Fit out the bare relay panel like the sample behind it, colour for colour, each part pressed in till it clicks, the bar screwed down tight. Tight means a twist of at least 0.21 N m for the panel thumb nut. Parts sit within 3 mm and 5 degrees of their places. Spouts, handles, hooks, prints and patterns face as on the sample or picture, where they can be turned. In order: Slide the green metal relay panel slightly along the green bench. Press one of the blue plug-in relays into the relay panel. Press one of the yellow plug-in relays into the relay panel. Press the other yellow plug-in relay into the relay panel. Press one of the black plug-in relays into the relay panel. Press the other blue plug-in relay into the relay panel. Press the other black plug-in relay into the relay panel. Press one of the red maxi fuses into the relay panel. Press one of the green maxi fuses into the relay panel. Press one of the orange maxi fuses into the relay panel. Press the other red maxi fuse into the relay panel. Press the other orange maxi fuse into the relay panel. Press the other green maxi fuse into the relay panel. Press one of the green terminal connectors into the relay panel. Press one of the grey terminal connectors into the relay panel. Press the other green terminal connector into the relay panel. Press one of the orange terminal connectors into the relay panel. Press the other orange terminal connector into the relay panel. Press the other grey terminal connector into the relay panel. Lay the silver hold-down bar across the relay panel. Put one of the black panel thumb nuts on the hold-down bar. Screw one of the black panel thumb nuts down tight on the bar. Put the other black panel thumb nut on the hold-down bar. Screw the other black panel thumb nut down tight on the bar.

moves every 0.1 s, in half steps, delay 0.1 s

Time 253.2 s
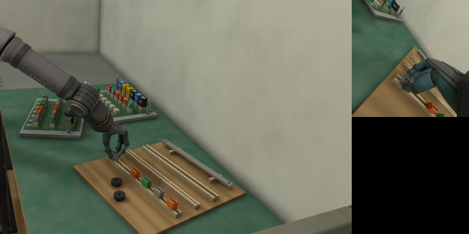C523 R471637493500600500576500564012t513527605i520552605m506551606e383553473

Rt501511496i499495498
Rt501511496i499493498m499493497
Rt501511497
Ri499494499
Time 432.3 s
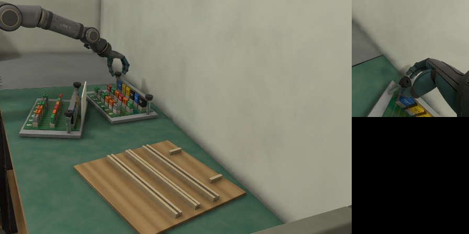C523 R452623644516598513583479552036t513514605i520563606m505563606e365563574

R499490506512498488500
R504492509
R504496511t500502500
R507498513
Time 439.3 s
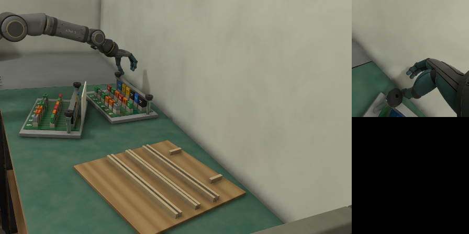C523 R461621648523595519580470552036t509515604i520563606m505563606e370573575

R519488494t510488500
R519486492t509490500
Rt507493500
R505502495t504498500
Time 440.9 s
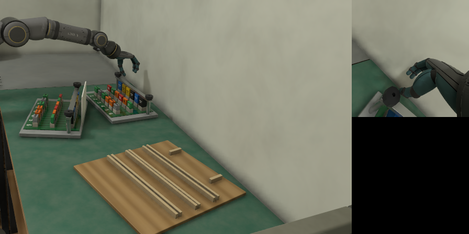C523 R462622646523596519581471551036t513515605i520563606m505563606e371574574

R487494494
R488496492
R488498492
R486500490t501497500
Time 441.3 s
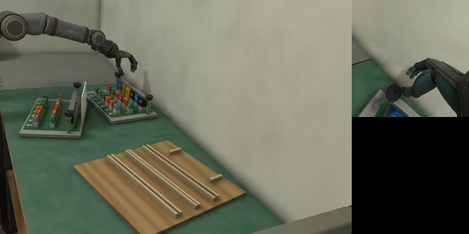C523 R461622645523596518581471552032t512519604i520563606m505563606e369570574

R486500490t501495500
R486500490t502493500
R484500491t503492501
R484500493t503491501
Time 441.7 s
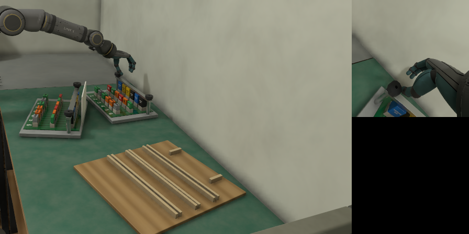C523 R459622644523596518581471552032t511518604i520563606m505563606e368566573

R485500495t504492501
R484500501t504493501
R485500505t505495500
R483500507
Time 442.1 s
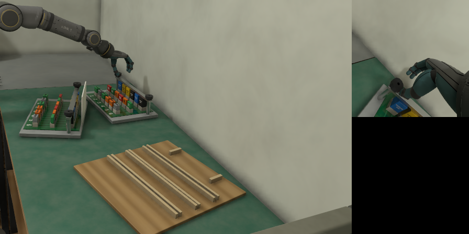C523 R456622643523596518581471552039t511511605i520563606m505563606e366563573

R485500507t505499500
R485500507t505501500
R489498508t504503501
R494500509t502505500
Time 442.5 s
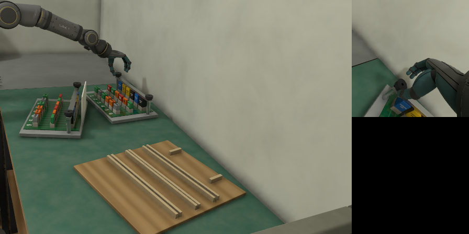C523 R454622644523596518581471552041t515510605i520563606m505563606e364561574

R498498511t501505500
R499500515t501506500
R499498516t501507500
R499500516t501508500
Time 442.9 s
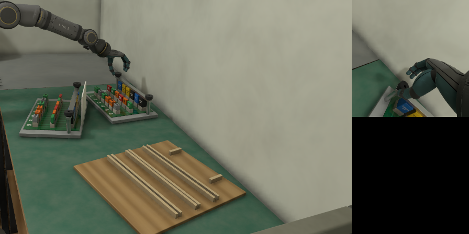C523 R453622646522596518581471552041t514510605i520563606m505563606e364563575

R503500516t500509499
R507500513t500510499
R512498510
R516498507t498509499
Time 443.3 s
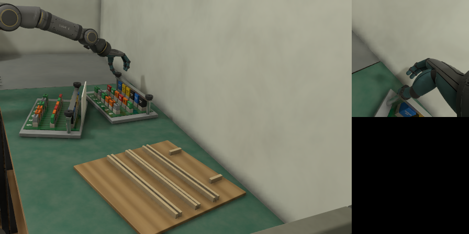C523 R453622649522596518581471552038t516513605i520563606m505563606e364565576

R517498505
R517498505t496508499
R517500503
R516500501t495504499
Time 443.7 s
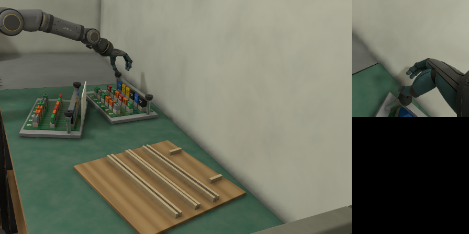C523 R455622651522596518581471551032t516519604i520563606m505563606e366569577

R515500495t494502499
R515500491t494500500
R516500487t494497500
R514500487t496495501
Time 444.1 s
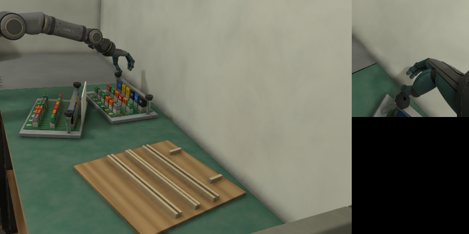C523 R458622650523596518581471551028t512523603i520563606m505563606e368572577

R514500487t497493501
R512502488t497492501
R512502488t498491501
R508504486t498490501
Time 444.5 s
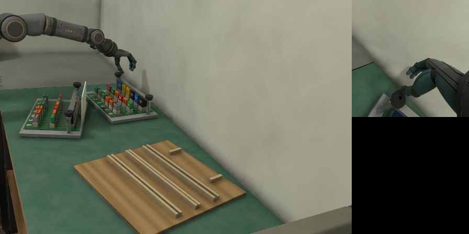C523 R460621649523596518581471551030t511520604i520563606m505563606e369573576

R503504483t498490500
R497504482t498490500
R495504483t499489500
R493502485t500488501
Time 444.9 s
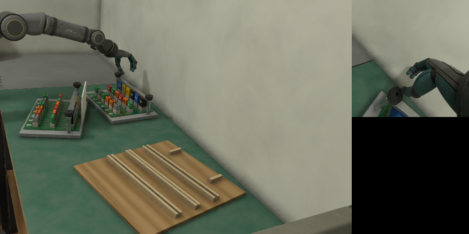C523 R460622646523596518581471551032t510519604i520563606m505563606e369570574

R493502485t501488501
R491502485t502488501
R488504490t503489501
R486502492t504492500
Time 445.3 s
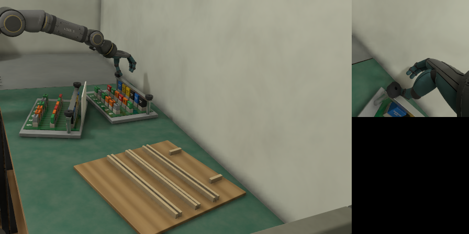C523 R459622644523596518581471552040t510511605i520563606m505563606e368567573

R485502497t504495500
R483498497t505498500
R484498499t505501500
R485498497t504504500
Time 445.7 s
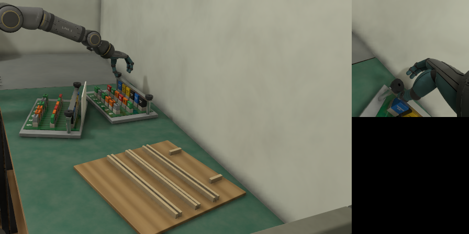C523 R456622644523596518581471552045t513506605i520563606m505563606e366563573

R487498498t503506500
R489500504t502506500
R492498510t502506500
R490498514t502506500
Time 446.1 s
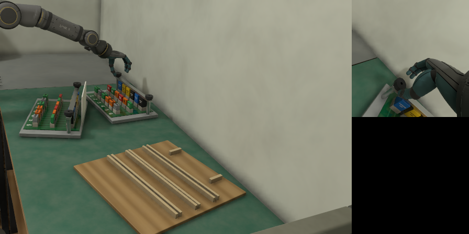C523 R454622644523596518581471552041t512510604i520563606m505563606e365562574

R492498514t503507500
R492498514t503508500
R494498513t503509500
R499498515t503510500
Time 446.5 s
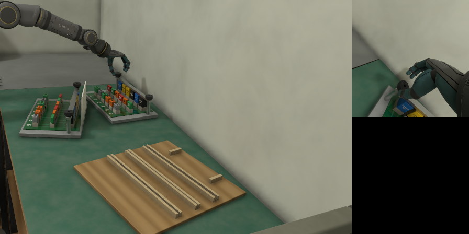C523 R453622646522596518581471552040t513511605i520563606m505563606e364562575

R505500513t503510499
R509500513t502510499
R510500512
R512498512t499510499
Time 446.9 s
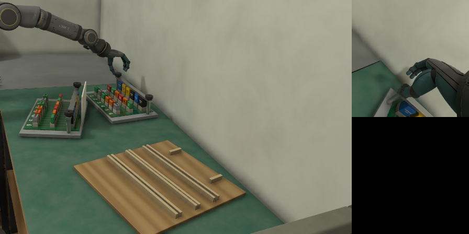C523 R453622649522596518581472552037t516514605i520563606m505563606e364565576

R514498510t498509499
R515498505t496507499
R516498501
R518500497t495503499
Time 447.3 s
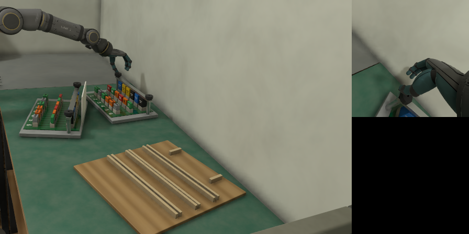C523 R455622650522596518581471552031t516520604i520563606m505563606e366568577

R518500497t495501499
R519500494t494499499
R517500495t493497500
R519500494t493496500
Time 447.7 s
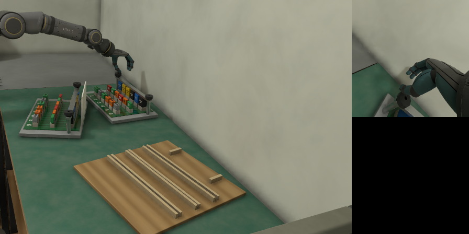C523 R457622651522596518581471551030t515521603i520563606m505563606e367572577

R517500491t493495500
R511500486t494494500
R509500482t495494500
R504500481t496492501
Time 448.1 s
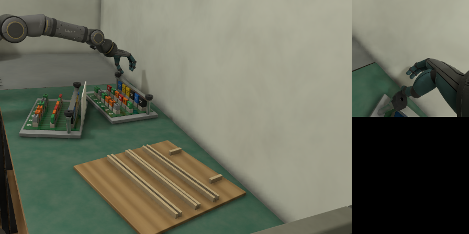C523 R459622649523596518581471551030t511521603i520563606m505563606e369573576

R504502481t497491501
R502502481t498490501
R502504481t499489501
R501502482t499488501
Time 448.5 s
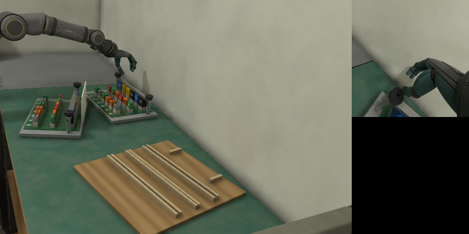C523 R460622647523596518581471551031t510520603i520563606m505563606e369571575

R497502484t500487501
R491504487t501488501
R488502490t503489501
R486502490t504492501
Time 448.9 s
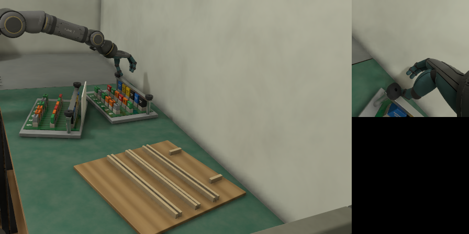C523 R459622645523596518581471552039t508512604i520563606m505563606e368568574

R486502490t505494501
R486502490t505497500
R487500494t506500500
R487500498t506502500
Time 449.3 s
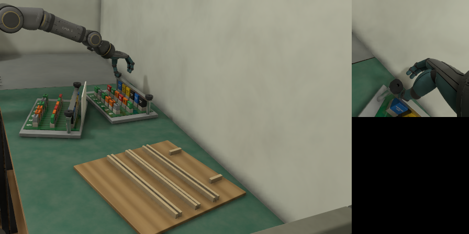C523 R457622643523596518581471552044t512507605i520563606m505563606e367564573

R488498502t504504500
R489498504t503505500
R487500505t503506500
R485500507t503507499
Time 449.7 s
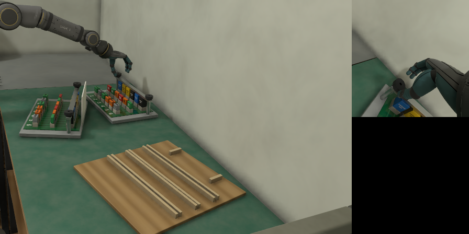C523 R455622644523596518581471552041t513509605i520563606m505563606e365562574

R487498509t503507499
R492498512t503507499
R496498513t503507499
R499498516t503508500
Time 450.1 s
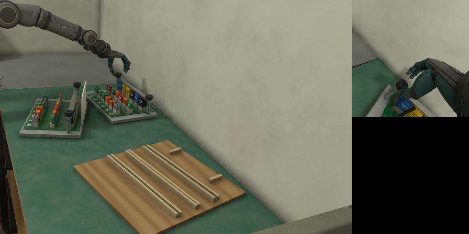C523 R453622645522596518581471552040t512511604i520563606m505563606e364562575

R499498518
R501498518t503510499
R503500518t503512499
R507500515t504513499
